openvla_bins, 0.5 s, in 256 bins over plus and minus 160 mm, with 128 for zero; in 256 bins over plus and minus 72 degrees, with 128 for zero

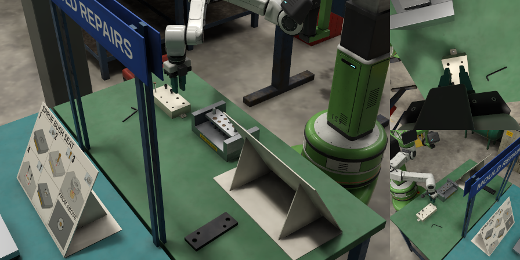R -63 -161 2034, 3 79 61, -83 36 -43, 22. Base. Camera 2103, -3 -79 -61

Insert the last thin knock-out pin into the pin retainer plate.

67 93 185 128 128 128 60 128 128 128
